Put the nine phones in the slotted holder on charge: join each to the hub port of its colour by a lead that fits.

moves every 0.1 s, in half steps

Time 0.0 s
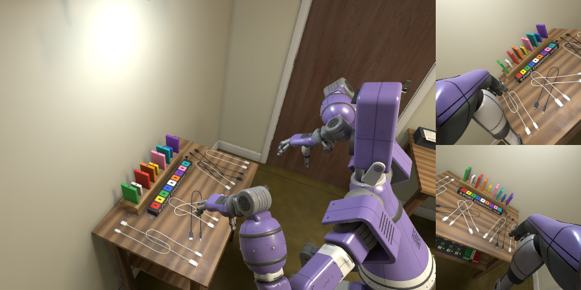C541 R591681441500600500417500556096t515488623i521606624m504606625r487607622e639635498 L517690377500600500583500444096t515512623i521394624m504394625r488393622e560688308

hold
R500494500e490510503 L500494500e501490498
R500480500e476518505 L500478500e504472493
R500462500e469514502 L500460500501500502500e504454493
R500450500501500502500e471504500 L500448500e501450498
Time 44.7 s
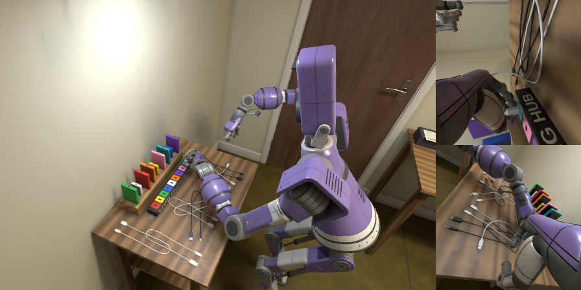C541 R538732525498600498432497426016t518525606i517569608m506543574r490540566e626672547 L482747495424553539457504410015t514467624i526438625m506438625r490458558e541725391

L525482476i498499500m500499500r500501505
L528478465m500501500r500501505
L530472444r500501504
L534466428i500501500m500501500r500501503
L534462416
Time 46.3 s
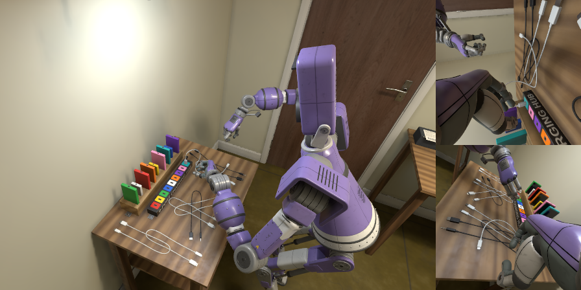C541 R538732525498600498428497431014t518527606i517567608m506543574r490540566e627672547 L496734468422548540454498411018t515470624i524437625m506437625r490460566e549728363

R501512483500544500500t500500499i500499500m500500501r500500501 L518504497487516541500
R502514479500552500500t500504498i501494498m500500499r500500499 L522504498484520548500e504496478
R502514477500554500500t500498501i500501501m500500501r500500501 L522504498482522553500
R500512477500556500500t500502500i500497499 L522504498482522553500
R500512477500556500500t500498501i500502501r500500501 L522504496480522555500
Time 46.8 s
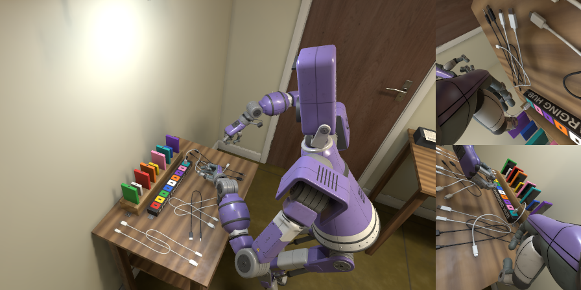C541 R538735520498600499405498468009t518530606i518564607m506543574r490540565e632671547 L501733468415520549447465422019t515470624i524436625m506436625r490460566e549726357

R500514477501558502500t500499501 L522504496480524555500
R500514477501558502500i500502501 L522504496482524553500
R498514478501558502500 L520504497482524555500
R498520478500558500500e466528499 L520504497480524555500
R498536478500554500500 L518502497480522555500
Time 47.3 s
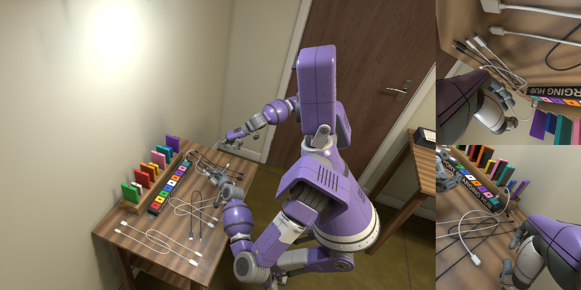C541 R538739514497600501401497517011t518529607i518565607m506543574r490540566e628676547 L507733467425490565459430442019t515470624i524436625m506436625r490460566e547722351

R498552478501550502500 L518502497480522555500
R499558482501536502500 L518502497482522555500
R501550487500524500500 L517502495482524555500
R501530496500510500500 L515502496482522549500
L513500496483518544500
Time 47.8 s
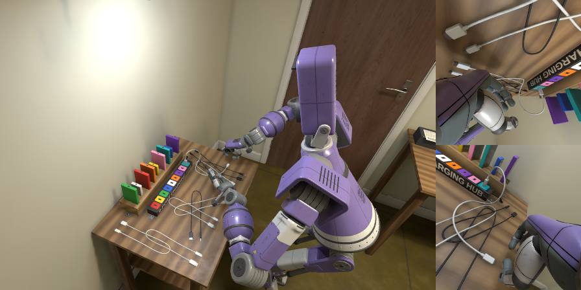C541 R538751510497600502410496544011t518529607i518565607m506543574r490540566e621686544 L512733467449471581489409461019t515470624i524436625m506436625r490460566e544718347

L512500499488516539500
L510500499492512529500
L504500499494506516500
hold
hold
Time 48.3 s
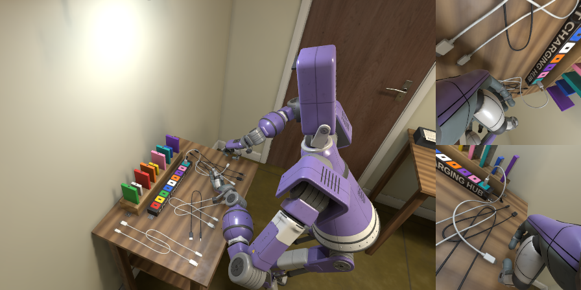C541 R538751510497600502410496544011t518529607i518565607m506543574r490540566e621687544 L515733467463468587506405468019t515470624i524436625m506436625r490460566e542716346

hold
R496514495
R495528489
R493540483
R494540485500502500500
R495532491
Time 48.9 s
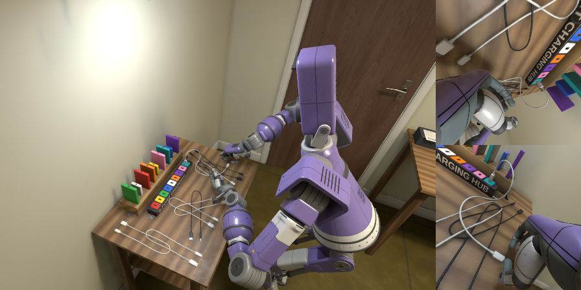C541 R537758507497600502410496544011t518529607i518565607m506543574r490540566e618691542 L515733467463468587506405468019t515470624i524436625m506436625r490460566e542716346

R499524496
R499518498
R500516500
R500510500
R500504500
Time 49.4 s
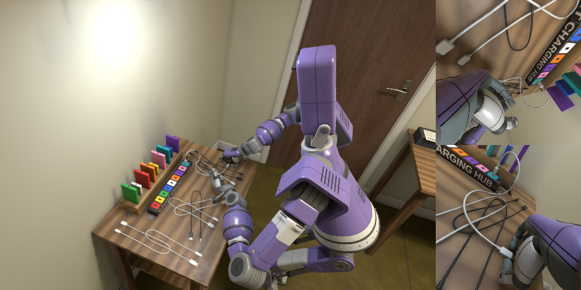C541 R537762507497600502411496545011t517529606i518565607m506543574r490540566e617694541 L515733467463468587506405468019t515470624i524436625m506436625r490460566e542716346

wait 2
Rt500505500i500495500
hold
Ri500495500
Rt500502500i500495500
Ri501495500
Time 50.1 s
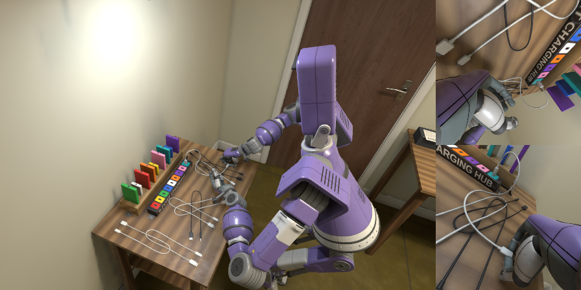C541 R537762507497600502410496544003t517534606i518560608m506543574r490540566e617694541 L515733467463468587506405468019t515470624i524436625m506436625r490460566e542716346

R500502500i500499500
R500504500t500500499i500498499
R500508500t501503497i501496497m500500497r500500497
Rt501505497i501494496
Ri501494497m500500497r500500497
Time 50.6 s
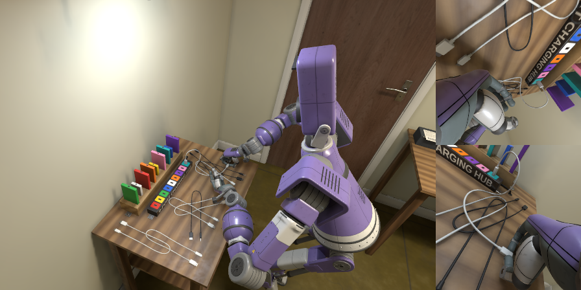C541 R537763507496600502411496545002t518534605i519558607m506543572r490540564e617694541 L515733467463468587506405468019t515470624i524436625m506436625r490460566e542716346

R502506499t500506498i501493497m500500497r500500497
R502508499499500498500m500500497
Rm500500497r500500497
hold
Rm500500497r500501497
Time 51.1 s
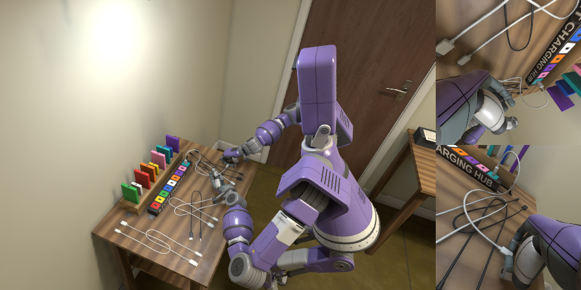C541 R537763507497600502411496545001t518535605i518558607m506543567r490541559e617694541 L515733467463468587506405468019t515470624i524436625m506436625r490460566e542716346

hold
Rm500500497r500501498
hold
Rm500501498r500501498
R502500499t501510496i502489495
R502484499t501511495i502488494m500501499r500501499
